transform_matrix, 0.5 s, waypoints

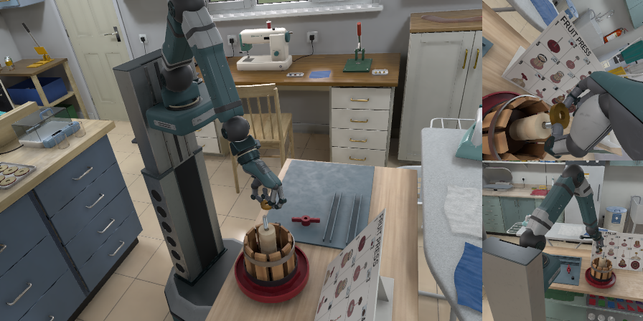R 544 -203 1038, -2 -24 -97, 100 -9 0, 19, tips 17 23 106, 17 70 108, 6 44 64. Base. Camera 1039 -834 1699, -57 63 -53, 79 59 -14
matrix: 0.090 0.996 -0.023 0.544 0.967 -0.093 -0.236 -0.203 -0.237 -0.001 -0.972 1.038; gripper: 0.019; thumb: 0.017 0.023 0.106; index: 0.017 0.070 0.108; middle: 0.006 0.044 0.064
base: 0.000 0.000 0.000

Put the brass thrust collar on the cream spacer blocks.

matrix: 0.124 0.992 -0.033 0.552 0.962 -0.128 -0.243 -0.232 -0.245 -0.002 -0.969 1.031; gripper: 0.004; thumb: 0.016 0.025 0.105; index: 0.018 0.065 0.107; middle: 0.006 0.045 0.064
